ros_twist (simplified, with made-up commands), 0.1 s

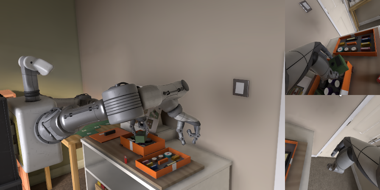R 549 -479 235, 0 0 -100, 87 -49 0, 16, tips 15 28 134, 16 74 135, 7 47 81, -11 44 71. L 591 -78 144, 9 -9 -99, -66 74 -12, 32, tips 13 -17 134, 17 -82 135, 7 -49 67, -11 -47 60. Base. Camera -211 -1167 665, 59 78 -21, 79 -61 -4

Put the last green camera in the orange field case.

right_twist: {linear: {x: 0.000, y: 0.000, z: 0.000}, angular: {x: 0.00, y: 0.00, z: 0.00}}
right_gripper: {position: 0.017}
right_thumb: {thumb_x: 0.000, thumb_y: 0.000, thumb_z: 0.000}
right_index: {index_x: 0.000, index_y: 0.000, index_z: 0.000}
right_middle: {middle_x: 0.000, middle_y: 0.000, middle_z: 0.000}
right_ring: {ring_x: 0.000, ring_y: 0.000, ring_z: 0.000}
left_twist: {linear: {x: 0.139, y: 0.012, z: -0.021}, angular: {x: 0.02, y: 0.04, z: -1.28}}
left_gripper: {position: 0.017}
left_thumb: {thumb_x: 0.000, thumb_y: 0.000, thumb_z: 0.000}
left_index: {index_x: 0.000, index_y: 0.000, index_z: 0.000}
left_middle: {middle_x: 0.000, middle_y: 0.000, middle_z: 0.000}
left_ring: {ring_x: 0.000, ring_y: 0.000, ring_z: 0.000}
cmd_vel: {linear: {x: 0.000, y: 0.000}, angular: {z: 0.00}}
